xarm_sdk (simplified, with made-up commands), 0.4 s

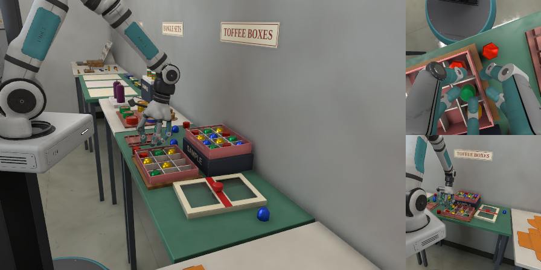R 370 225 72, -25 -11 -96, 68 69 -25, 42, tips 0 -29 147, 27 -9 147, 17 23 147, -17 23 146, -28 -9 147. Base. Camera 631 -782 473, -6 94 -34, 100 8 3
arm.set_servo_cartesian([369.9, 225.1, 72.4, -165.4, -5.7, 134.1])
arm.set_gripper_position(225)
arm.move_thumb(0.0, -29.3, 146.6)
arm.move_index(26.9, -8.6, 146.8)
arm.move_middle(17.1, 23.1, 146.7)
arm.move_ring(-17.2, 23.0, 146.4)
arm.move_little(-27.7, -8.8, 146.9)
base.move(0.0, 0.0, 0.0)

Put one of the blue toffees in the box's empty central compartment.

arm.set_servo_cartesian([385.2, 261.5, 72.4, -165.6, -1.0, 160.5])
arm.move_thumb(0.0, -29.3, 146.5)
arm.move_index(27.1, -8.5, 146.7)
arm.move_middle(17.2, 23.0, 146.7)
arm.move_ring(-16.6, 22.6, 146.5)
arm.move_little(-27.9, -8.8, 146.8)
base.move(0.2, 0.1, 0.0)
